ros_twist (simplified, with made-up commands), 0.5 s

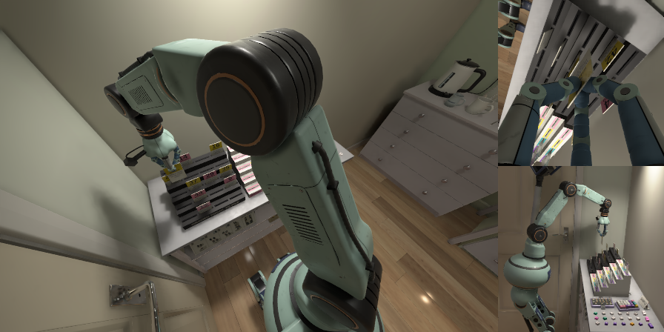R 474 234 1074, 0 1 -100, 100 0 0, 0, tips 0 -9 146, 6 5 145, -6 5 145. Base. Head -29 52. Camera 38 174 1525, 54 -30 -79, -48 -88 0

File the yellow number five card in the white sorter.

twist: {linear: {x: -0.049, y: -0.211, z: -0.048}, angular: {x: 0.00, y: 0.02, z: 0.00}}
gripper: {position: 0.000}
thumb: {thumb_x: 0.000, thumb_y: 0.000, thumb_z: 0.000}
index: {index_x: 0.000, index_y: 0.000, index_z: 0.000}
middle: {middle_x: 0.000, middle_y: 0.000, middle_z: 0.000}
cmd_vel: {linear: {x: 0.000, y: 0.000}, angular: {z: 0.000}}
head: {pan: 0.00, tilt: 0.00}
